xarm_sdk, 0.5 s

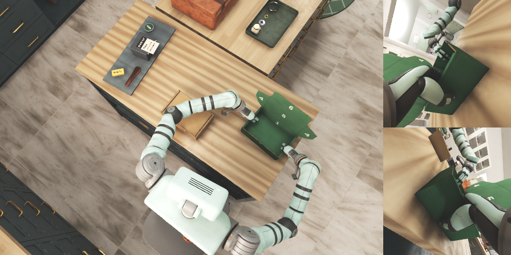R 563 -203 22, 35 20 -92, 16 95 26, 3, tips 11 30 104, 23 44 105, 5 47 106. L 592 24 46, 29 -27 -92, 8 96 -26, 13, tips 9 -27 103, 18 -52 104, 4 -54 105. Base. Camera 76 -33 1444, 20 20 -96, 60 -80 -4
right.set_servo_cartesian([563.4, -202.6, 22.4, 164.0, 17.4, 165.6])
right.set_gripper_position(36)
right.move_thumb(10.7, 29.5, 104.0)
right.move_index(23.1, 44.0, 104.7)
right.move_middle(4.5, 47.0, 105.6)
left.set_servo_cartesian([592.0, 24.1, 46.0, -164.5, 17.3, 179.9])
left.set_gripper_position(142)
left.move_thumb(9.4, -27.0, 103.3)
left.move_index(17.5, -52.1, 104.4)
left.move_middle(3.9, -54.1, 104.6)
base.move(0.0, 0.0, 0.0)

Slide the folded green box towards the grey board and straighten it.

right.set_servo_cartesian([560.3, -197.6, 20.6, 164.0, 17.5, 165.8])
right.set_gripper_position(0)
right.move_thumb(15.7, 55.1, 92.8)
right.move_index(16.0, 30.1, 97.9)
right.move_middle(4.3, 38.3, 101.4)
left.set_servo_cartesian([580.6, 34.0, 137.3, -165.5, 14.0, 186.8])
left.set_gripper_position(127)
left.move_thumb(13.0, -23.6, 104.2)
left.move_index(17.5, -47.4, 105.3)
left.move_middle(2.9, -46.7, 105.5)
base.move(0.0, -0.1, 0.0)
